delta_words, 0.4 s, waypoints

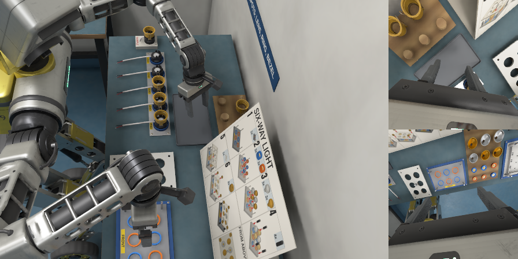R -50 770 287, 0 100 0, 11 0 -99, 110. L 84 976 746, 16 97 -18, -73 -1 -69, 60. Base. Camera 1081, 6 83 56, 100 -7 0

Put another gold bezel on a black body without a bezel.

R right 0 L right 159 down 30 away 8 tipnear 11 cw 1 tipright 11
